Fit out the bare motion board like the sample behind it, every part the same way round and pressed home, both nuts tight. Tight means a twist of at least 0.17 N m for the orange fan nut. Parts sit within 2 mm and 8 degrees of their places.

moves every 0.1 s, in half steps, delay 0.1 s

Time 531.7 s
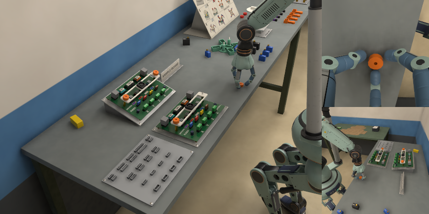C536 R579701575501600501551501414032t500476647i521512647m478512646e642579561

Rt500505500i496498500m503498500
Rt500505500i496498500m504498500
Rt500505500i496498500
Rt500503500i498499500m504498500
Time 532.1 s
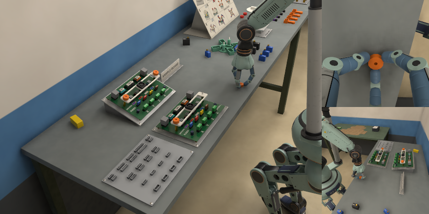C536 R580701575501600501551501414023t500482647i517510647m482510646e642579561

Rt500505498i494496497m506497498
Rt500514492i481489489m518489490
Rt500523486i471483479m528484480
Rt500525484i469482476m530482477
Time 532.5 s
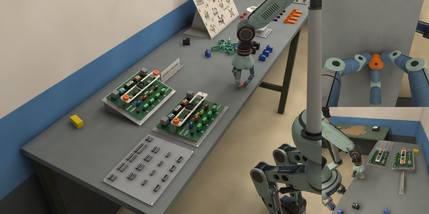C536 R579701575501600501551501414019t500484646i515509646m484510646e642579561

Rt500524485
R500494500
R500490500t500523486
R500484500
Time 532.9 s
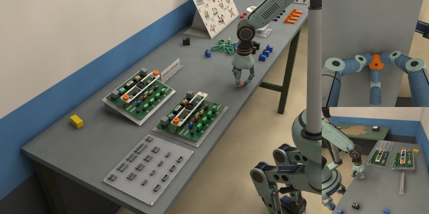C536 R580700575501600501551501414017t500485646i515509646m484509646e642579561

R500482500
R500488500
hold
hold
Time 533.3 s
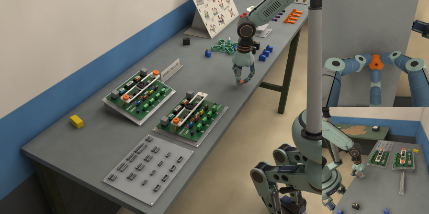C536 R580698575501600501551501414017t500485646i515509646m484509646e644579560

R496478498500498500500
R489454493500494500500
R473442480500484500500
R452438467499472498500
